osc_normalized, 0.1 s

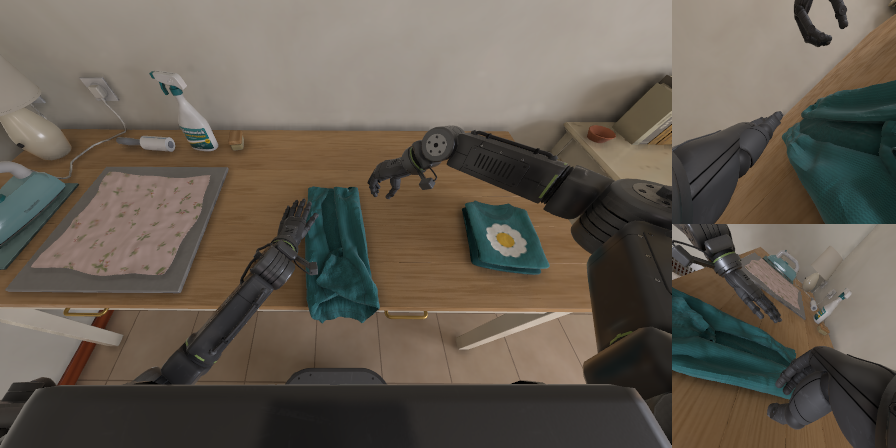R 567 -125 922, 0 0 -100, 36 93 0, 20, tips 12 23 105, 18 55 105, 3 55 106, -10 56 102, -24 58 92. L 502 92 832, 44 -7 -90, -89 13 -44, 25, tips 47 -87 63, 23 -120 81, 4 -128 86, -15 -121 82, -33 -101 74. Base. Head 0 54. Camera 127 -1 1402, 58 0 -81, 0 -100 0

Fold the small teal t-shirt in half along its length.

[0.028, 0.015, -0.007, 0.003, 0.004, -0.055, 0.33, -0.001, -0.030, 0.000, 0.000, 0.027, -0.001, 0.000, 0.031, 0.000, 0.000, 0.031, 0.000, -0.001, 0.031, 0.000, 0.043, 0.002, 0.034, 0.001, 0.029, -0.028, 0.38, 0.000, 0.000, 0.000, 0.000, 0.000, 0.000, 0.000, 0.000, 0.000, 0.000, 0.000, 0.000, 0.000, 0.000, 0.000, 0.000, 0.000, 0.000, 0.000, 0.000]
